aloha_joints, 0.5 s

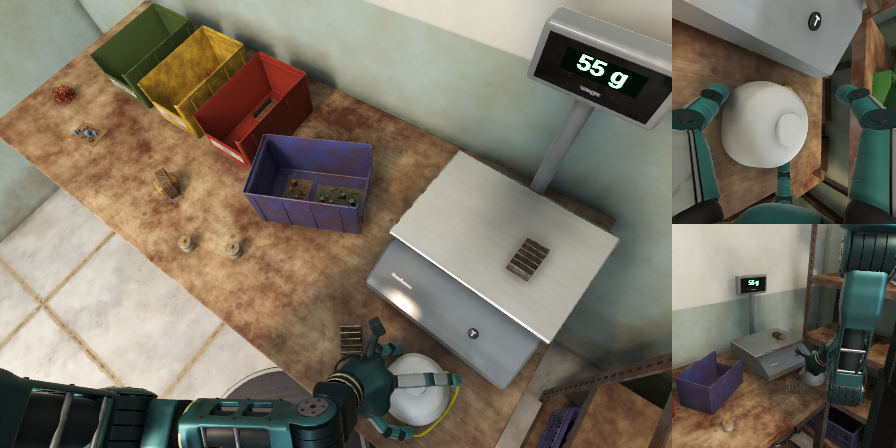R joints 100 -6 102 36 -79 39, 83 -407 45, -6 -72 -70, -89 -27 36, 135, tips 0 -78 153, 64 37 153, -66 38 153. Torso joints 765. Camera 17 -359 801, 46 5 -88, -14 -98 -13
[1.746, -0.099, 1.783, 0.637, -1.384, 0.685, 0.92, 0.000, -0.078, 0.153, 0.064, 0.037, 0.153, -0.066, 0.038, 0.153, 0.765]

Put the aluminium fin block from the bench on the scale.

[1.733, -0.103, 1.959, 0.621, -1.515, 0.797, 0.79, 0.000, -0.065, 0.153, 0.057, 0.033, 0.153, -0.057, 0.033, 0.153, 0.765]
